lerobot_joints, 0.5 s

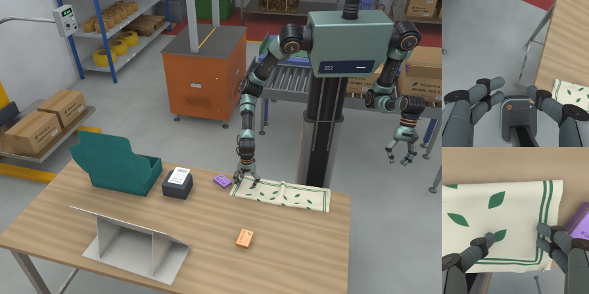R joints -20 31 86 32 -67 104, 282 -430 28, 0 0 -100, -28 -96 0, 58, tips 0 -37 146, 12 38 147, -12 38 147. L joints -10 -6 132 3 -100 89, 420 190 290, 38 -13 -91, -3 -99 13, 31, tips 0 25 145, 12 -23 147, -12 -23 147. Torso joints 930. Base. Camera 1593 -466 1297, -78 -5 -62, -3 100 -4
{"right_j1.pos": -20.3, "right_j2.pos": 31.0, "right_j3.pos": 86.4, "right_j4.pos": 31.6, "right_j5.pos": -66.6, "right_j6.pos": 104.1, "right_grip.pos": 46, "right_thumb_x.pos": 0.0, "right_thumb_y.pos": -37.0, "right_thumb_z.pos": 145.8, "right_index_x.pos": 11.5, "right_index_y.pos": 37.8, "right_index_z.pos": 147.1, "right_middle_x.pos": -11.5, "right_middle_y.pos": 37.7, "right_middle_z.pos": 147.0, "left_j1.pos": -9.6, "left_j2.pos": -6.2, "left_j3.pos": 132.1, "left_j4.pos": 2.6, "left_j5.pos": -100.0, "left_j6.pos": 88.8, "left_grip.pos": 24, "left_thumb_x.pos": 0.0, "left_thumb_y.pos": 24.5, "left_thumb_z.pos": 145.4, "left_index_x.pos": 11.5, "left_index_y.pos": -23.1, "left_index_z.pos": 146.7, "left_middle_x.pos": -11.5, "left_middle_y.pos": -23.1, "left_middle_z.pos": 146.9, "t1.pos": 930.4, "forward.pos": 0.0, "left.pos": 0.0, "turn_left.pos": 0.0}

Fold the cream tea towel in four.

{"right_j1.pos": -20.3, "right_j2.pos": 22.3, "right_j3.pos": 101.4, "right_j4.pos": 21.2, "right_j5.pos": -80.3, "right_j6.pos": 110.4, "right_grip.pos": 45, "right_thumb_x.pos": 0.0, "right_thumb_y.pos": -37.3, "right_thumb_z.pos": 145.9, "right_index_x.pos": 11.5, "right_index_y.pos": 35.8, "right_index_z.pos": 147.1, "right_middle_x.pos": -11.5, "right_middle_y.pos": 36.2, "right_middle_z.pos": 146.8, "left_j1.pos": -9.5, "left_j2.pos": -6.2, "left_j3.pos": 132.1, "left_j4.pos": 2.6, "left_j5.pos": -100.0, "left_j6.pos": 88.8, "left_grip.pos": 24, "left_thumb_x.pos": 0.0, "left_thumb_y.pos": 24.8, "left_thumb_z.pos": 145.8, "left_index_x.pos": 11.5, "left_index_y.pos": -23.2, "left_index_z.pos": 146.6, "left_middle_x.pos": -11.5, "left_middle_y.pos": -23.9, "left_middle_z.pos": 146.3, "t1.pos": 930.5, "forward.pos": 0.0, "left.pos": 0.0, "turn_left.pos": 0.0}
